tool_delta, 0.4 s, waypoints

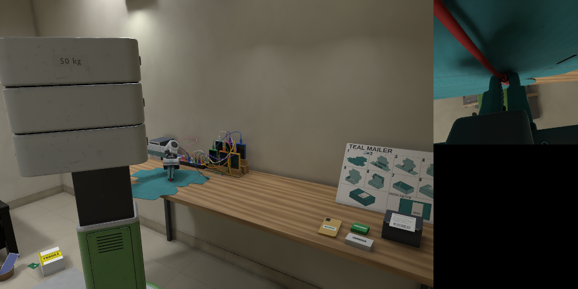R -290 603 1601, 4 64 -76, 100 0 5, 10. Base. Camera 626, -1 25 97, 100 3 0

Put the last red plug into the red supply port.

R476445409458500464490 B500500500
